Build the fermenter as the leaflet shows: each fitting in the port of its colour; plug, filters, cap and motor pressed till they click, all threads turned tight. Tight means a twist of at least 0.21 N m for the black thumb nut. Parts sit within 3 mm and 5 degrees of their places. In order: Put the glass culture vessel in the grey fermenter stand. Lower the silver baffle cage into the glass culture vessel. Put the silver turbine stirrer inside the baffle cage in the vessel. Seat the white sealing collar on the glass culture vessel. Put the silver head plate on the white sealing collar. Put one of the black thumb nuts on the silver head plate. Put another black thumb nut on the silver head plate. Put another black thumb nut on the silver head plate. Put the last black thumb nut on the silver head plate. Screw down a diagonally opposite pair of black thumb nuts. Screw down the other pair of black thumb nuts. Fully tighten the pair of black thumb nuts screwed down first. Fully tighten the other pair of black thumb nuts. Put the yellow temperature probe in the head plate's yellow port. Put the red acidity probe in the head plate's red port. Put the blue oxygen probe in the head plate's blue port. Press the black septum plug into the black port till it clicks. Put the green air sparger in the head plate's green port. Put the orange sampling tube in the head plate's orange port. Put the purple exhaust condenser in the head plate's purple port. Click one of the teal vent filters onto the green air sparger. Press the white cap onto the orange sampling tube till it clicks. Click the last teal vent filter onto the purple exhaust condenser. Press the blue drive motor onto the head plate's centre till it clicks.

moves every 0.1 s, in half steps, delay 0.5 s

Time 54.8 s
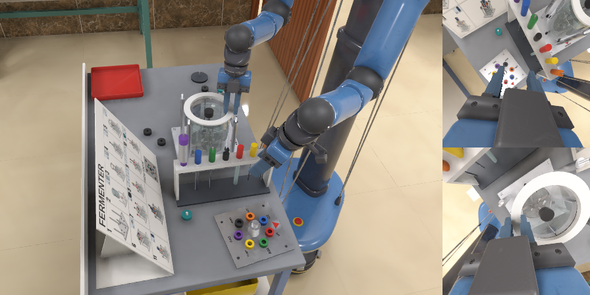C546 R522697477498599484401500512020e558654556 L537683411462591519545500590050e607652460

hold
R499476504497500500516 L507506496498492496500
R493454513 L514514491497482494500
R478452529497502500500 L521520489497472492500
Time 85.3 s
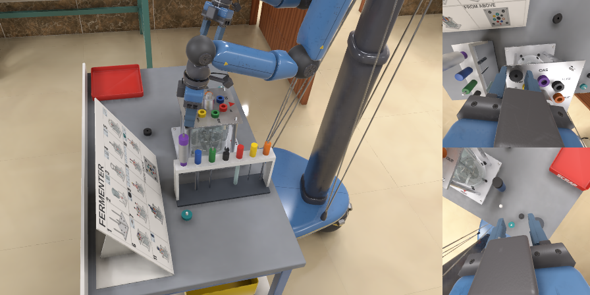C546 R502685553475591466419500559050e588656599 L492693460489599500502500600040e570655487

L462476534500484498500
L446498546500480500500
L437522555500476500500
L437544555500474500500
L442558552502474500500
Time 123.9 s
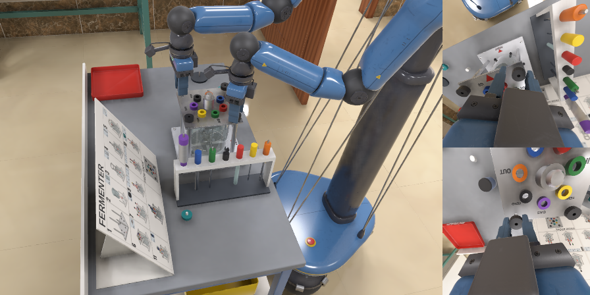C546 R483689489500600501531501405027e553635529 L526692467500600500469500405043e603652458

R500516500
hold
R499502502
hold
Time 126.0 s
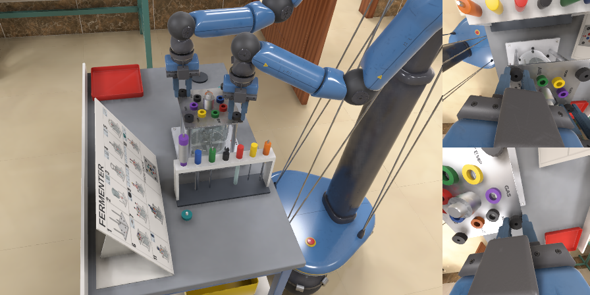C546 R484693490501600501400500503027e553635529 L526692466499600499403500524026e603652458

R490502498498610505500 L497500512501612498500
R490502498498610504500 L497500512501612498500
R489502500498610504500 L497500512501610498500
R489502500500610504500 L496500514501610498500
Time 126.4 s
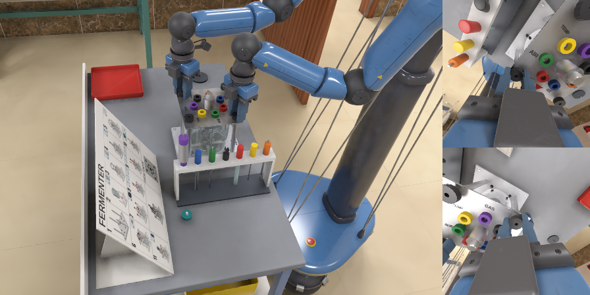C546 R484693490501600501428500569027e553635529 L526692466500600499444501583026e603652458

R491502500500610504500 L498500514501612498500
R490502502498608504500 L498500514503612499500
R490502502498610504500 L498500514503612499500
R492502503498610504500 L498500514503610499500
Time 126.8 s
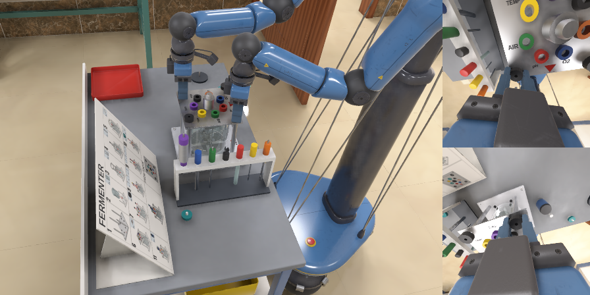C546 R485693489500600501513499599027e553635529 L526692465499600499534501594026e603652458

R492502503498610504500 L500500515503610499500
R492502503498610504500 L500500515503612499500
R494502504498610504500 L500500515503612499500
R494502504501606503500 L500498515503610499500
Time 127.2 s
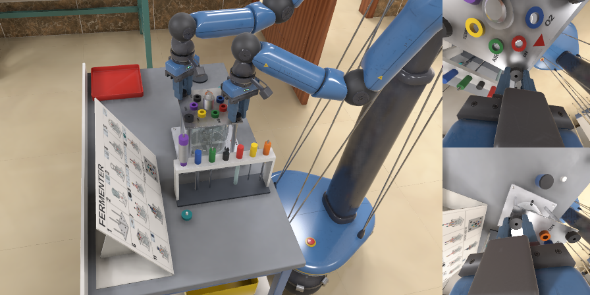C546 R484693489500600501575499566027e553635529 L526692465499600499588501548026e603652458

R496502505501590503500 L502498516501610498500
R496502505498568504500 L502498516501608498500
R497502503498536504500 L502498516503590497500
R497502503499512502500 L502498514503568497500
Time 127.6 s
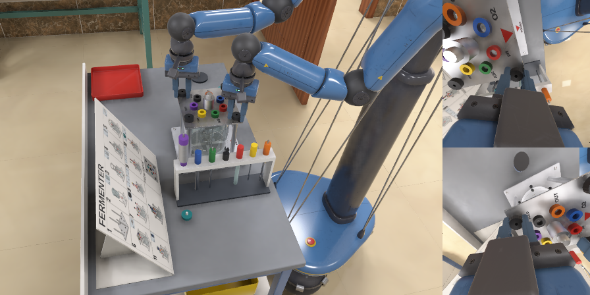C546 R484693489501600501599499488027e552634529 L526692465499600499594501467026e603652458

L502498514503538499500
L502498514503514499500
hold
hold
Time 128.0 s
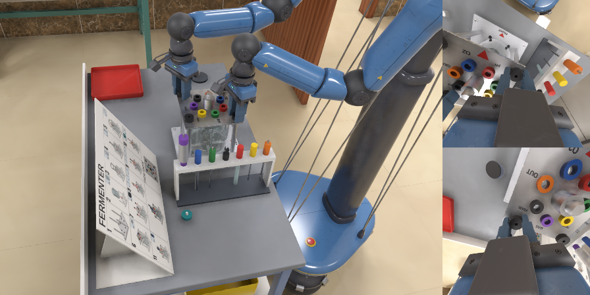C546 R484693489501600501568500427027e552635529 L526692465499600499533499406026e603652458

R500500504500500500500 L500498504500500500500
hold
hold
hold
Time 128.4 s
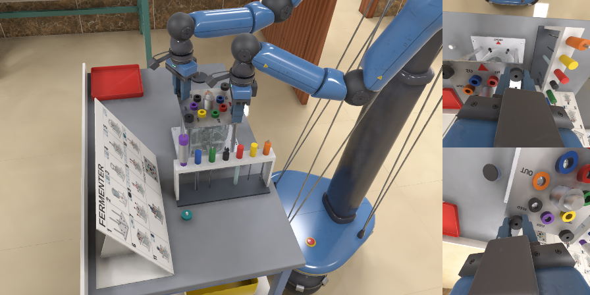C546 R484693489501600501567500425027e552634529 L526692466499600499510499400026e603652458

R501498503 L501498503
hold
hold
hold
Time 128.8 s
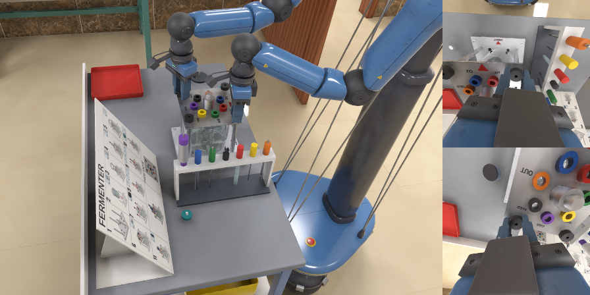C546 R484693489501600501567500425027e552634529 L526692466499600499509499400026e603652458

hold
hold
R502498501
hold
L502498501
R502498501500500500510 L502498501500500500510
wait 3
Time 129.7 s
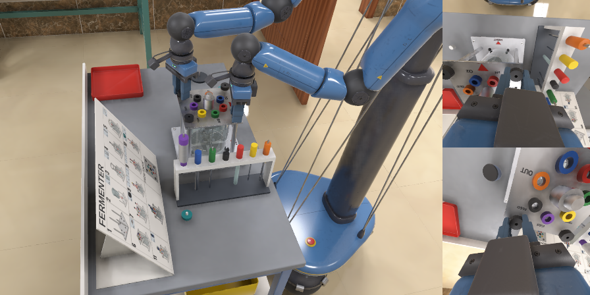C546 R484693489501600501567500425027e553634529 L526692466499600499509499400026e603652457

hold
L500500500
R497502501499488502500 L499500502501488498500
R497502501499464502500 L500500509503464499500
R497502501500438500500 L500500509502438501500
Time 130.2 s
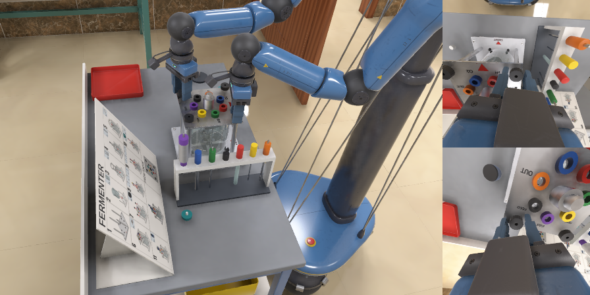C546 R484693489501600501567500425037e553634529 L526692466499600499509499400036e603652457

R499500502501412498500 L502500505500414500500
R502498501500398500500 L501500503500398500500
R502498501500392500500 L501498503500392500500
R502500501500392500500 L501498503500392500500
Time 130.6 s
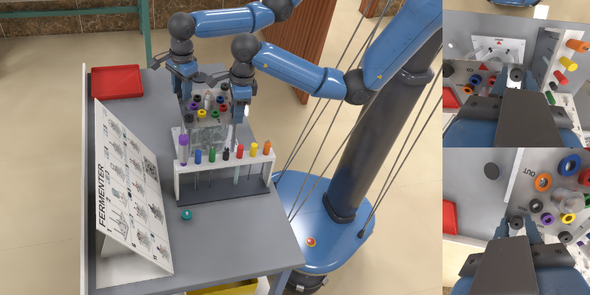C546 R484693489500600500572500431037e553635529 L526692466500600500517500401036e603652458

R500500500500392500500 L500500500500392500500
R500500500500392500500 L500500500500392500500
R500498500503390499500 L500500500500390500500
R502498501503390499500 L501500498500390500500
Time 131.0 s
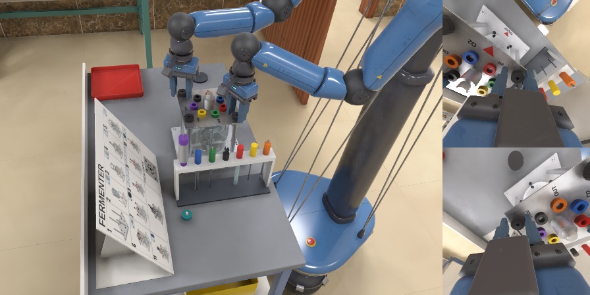C546 R483693489500600501600500492037e553635529 L526692467499600500575500434036e603652458

R502500501500392500500 L501498498500392500500
R502500501500392500500 L500498500500392500500
R500498500501392498500 L499500502500392500500
R500498500501392498500 L502500501500392500500
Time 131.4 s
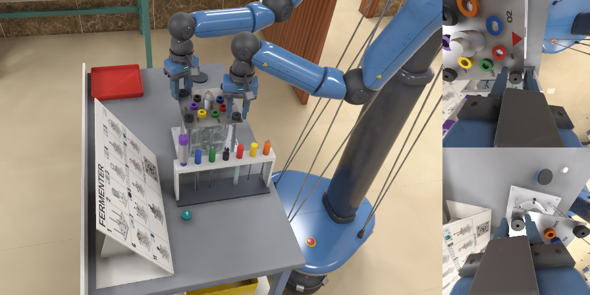C546 R483693490499600501573500568037e553635529 L526692467500600500599500512036e603652458

R500500500500392500500 L502500501500392500500
R502500501500390500500 L504500502502390501500
R504498502500390500500 L504500502502390501500
R504498502500392500500 L503498503500392500500
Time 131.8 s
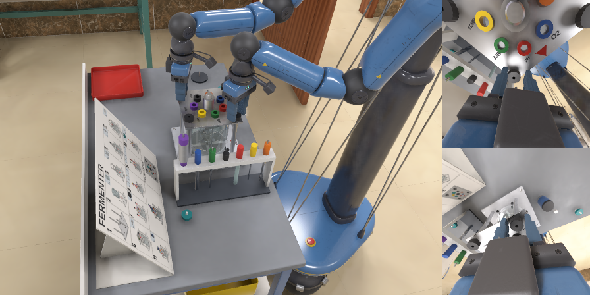C546 R484693489499600501488499599037e553635529 L526692467500600499549501587037e603652458

R502498501500392500500 L501498503500392500500
R500498500501392498500 L501500503500392500500
R500500500503392499500 L500500500500392500500
R500500500500390500500 L500500500502392501500
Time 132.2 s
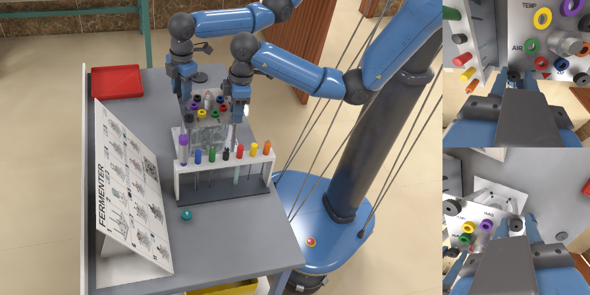C546 R483693489499600500425499566037e553635530 L526692467500600500479500598037e603652458

R500500500500390500500 L500498500502390501500
R502498501500392500500 L501498498500392500500
R502498501500392500500 L500500500500392500500
R502500501500392500500 L502500501500392500500
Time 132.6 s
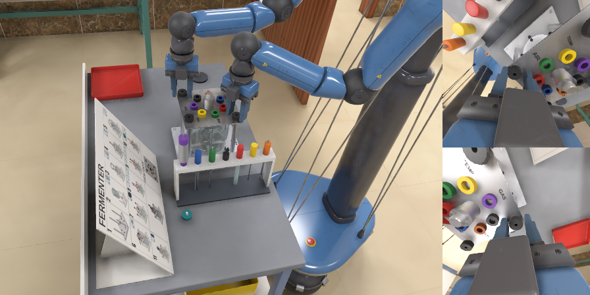C546 R484693490500600500402500479037e553635529 L526692467500600499409501541036e603652458

R500500500500392500500 L502500501500390500500
R500498500500400500500 L500500500500400500500
R500498500500420500500 L500500500500420500500
R502500501500446500500 L502500501500446500500
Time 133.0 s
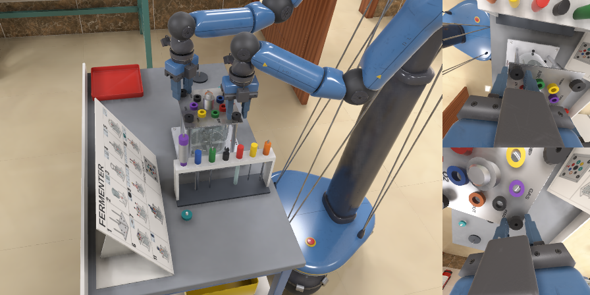C546 R484693490500600500442500419037e553635530 L526692467500600500405500470036e603652458

R502500501500476500500 L502498501500476500500
hold
R500498500500500500500
hold
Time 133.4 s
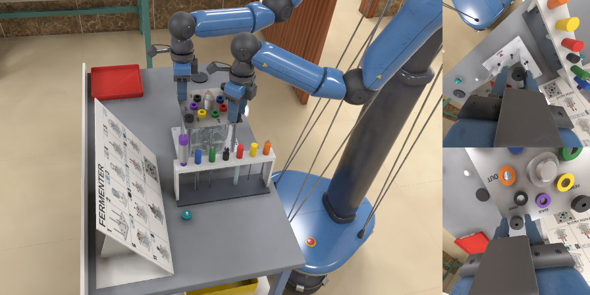C546 R484693490500600500521500402037e553635530 L526692467500600500459500409037e603652458

hold
hold
hold
R504498502
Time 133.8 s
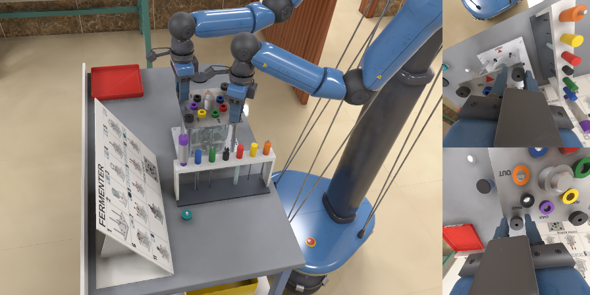C546 R484693490500600500532500405037e553635529 L526692467500600500469500405037e603652458

hold
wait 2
R499500502500500500464 L501500503500500500463
hold
hold
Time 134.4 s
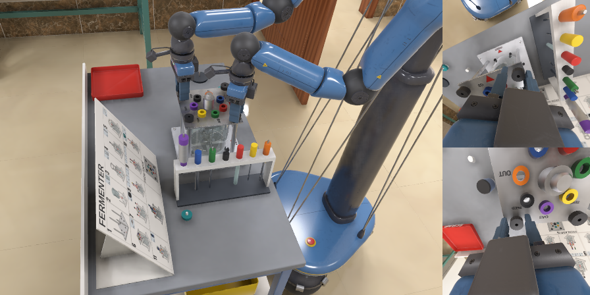C546 R484693490500600501532500405037e553635530 L526692467500600500468500405037e603652458

hold
R500498500
hold
R499498502499512502500 L502500510503512499500
R500498500499536502500 L504500511503536499500
R500498500500562500500 L504500511503564499500
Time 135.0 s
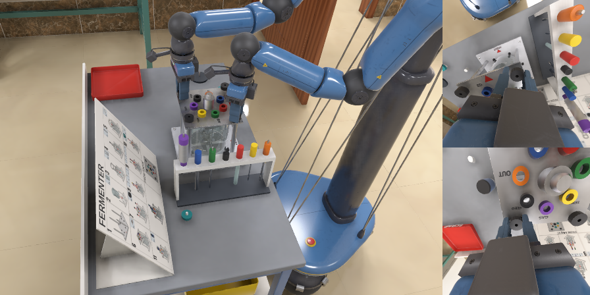C546 R484693490500600501532501405027e553635530 L525692466500600499469499405027e603652458

R499498502500588500500 L502500510503590499500
R501498503499604502500 L502500510503604499500
R501498503499608502500 L502500510501608498500
R501498503499608502500 L503500508501610498500
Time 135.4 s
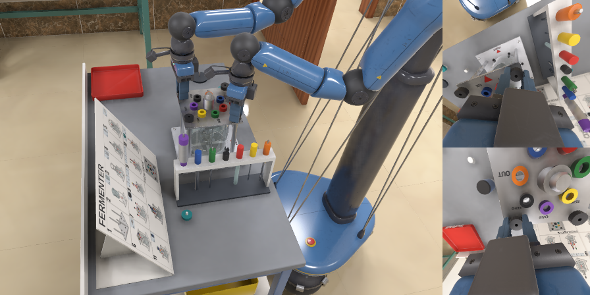C546 R484693490500600501524501403027e553635530 L525692466500600499462499407027e603652458

R501498503499608502500 L503500508503610499500
R501498503500608500500 L501500507503610499500
R501498503500610500500 L501500507503612499500
R501498503499610502500 L499500506502612501500
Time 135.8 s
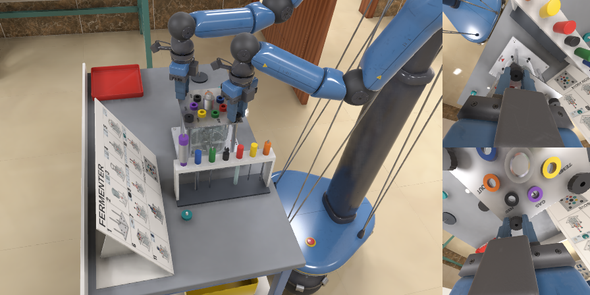C546 R484693490500600500457500410027e553635530 L526692466500600500412500452027e603652458

R501498503499608502500 L499500506502610501500
R501498503497608501500 L497500507500610500500
R501498503497610501500 L497500507500612500500
R501498503499610502500 L496498509502612501500
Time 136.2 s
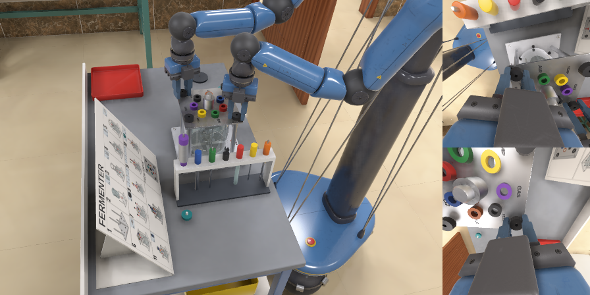C546 R484693490500600501408500461027e553635530 L526692466500600499403500523026e603652458

R501498503500608500500 L496498509503610499500
R501498503500608500500 L495498511502610501500
R501498503499608502500 L495500511502612501500
R501498503499608502500 L497500512502612501500
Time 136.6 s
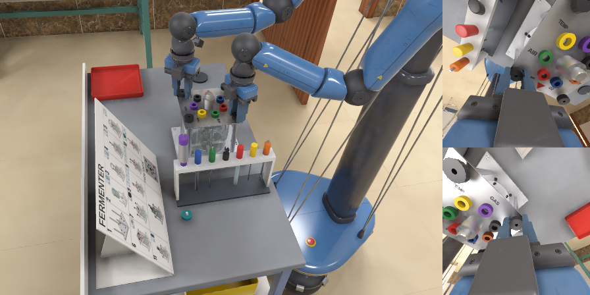C546 R484693490499600500414499551027e554635530 L526693466500600499461501592026e603652458

R501498503500610500500 L496498514502612501500
R501498503500608500500 L496498514502610501500
R501498503499608502500 L498500514502612501500
R501498503499608502500 L498500514504612500500
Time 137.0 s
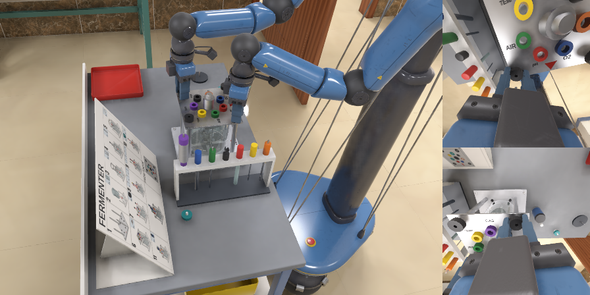C546 R484693490499600501470499595027e553635530 L526693465501600499532501595026e603652458

R501498503497610501500 L500500515504612500500
R501498503497610501500 L500498515503610499500
R501498503499608502500 L500498515503610499500
R501498503499608502500 L502498514503612499500
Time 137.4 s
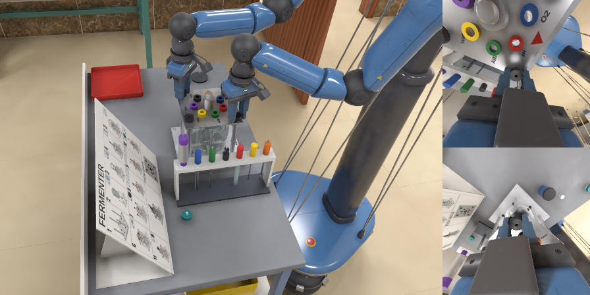C546 R484693490500600501550499587027e553635530 L526693465500600498591500540026e603652458

R501498503499608502500 L502498514503612499500
R501498503499600502500 L502498514503602499500
R501498503499580502500 L502498514503582499500
R501498503499554502500 L503498512503556499500
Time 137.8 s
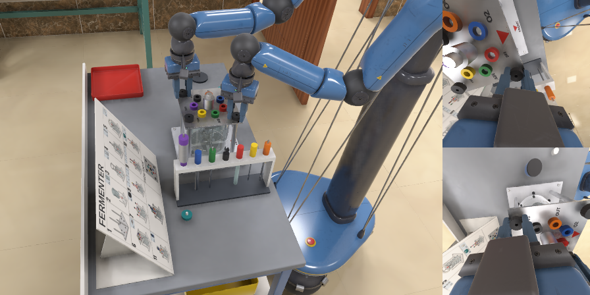C546 R484693490500600501599500511027e553635529 L526693465500600498587499450026e603652458

R501498503499524502500 L503498512503526499500
R501498503499506502500
hold
L503498512503502499500
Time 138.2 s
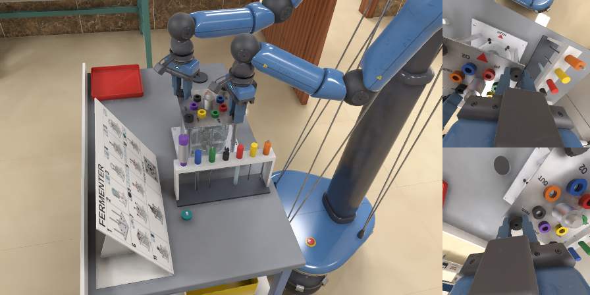C546 R484693490501600501579500438027e553635529 L525693465499600499527499404026e603652458

hold
hold
L501498503500500500500
hold
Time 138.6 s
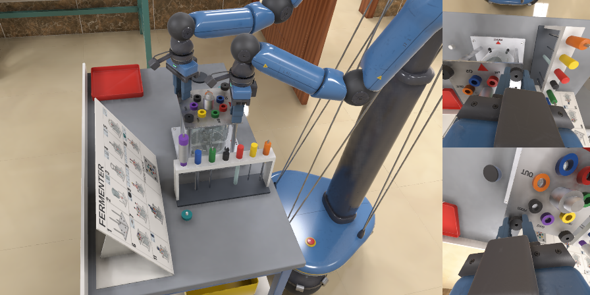C546 R484693490501600501567500425027e553635530 L525693466499600499509499400026e603652458

hold
hold
L502498501
hold
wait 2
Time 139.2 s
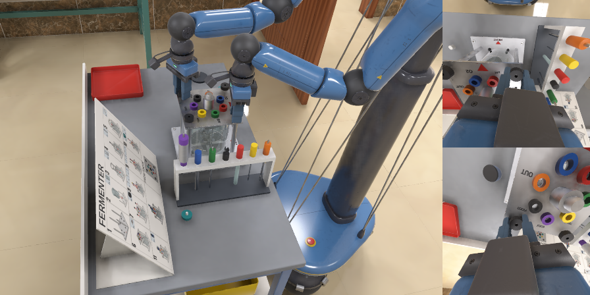C546 R484693489501600501567500425027e553635530 L525693466499600499509499400026e603652458

R501498503501500503510 L502498501500500500510
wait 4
L500500500
R500500500500496500500 L499500502500496500500
R500500500500474500500 L500500504503476499500
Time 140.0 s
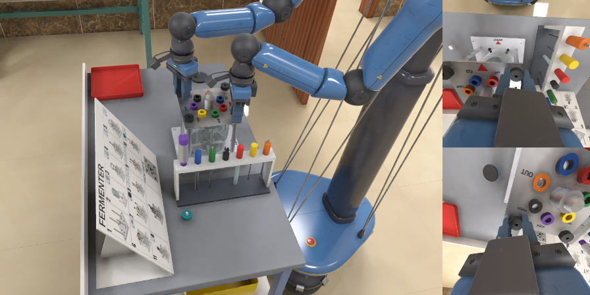C546 R484693489500600500567500425027e553635530 L525693466499600499509499400027e603652457

R500500500501448498500 L502500510503450499500
R500500500501422498500 L503500508500422500500
R500498500500402500500 L501498503500400500500
R502498501500392500500 L501498503500392500500
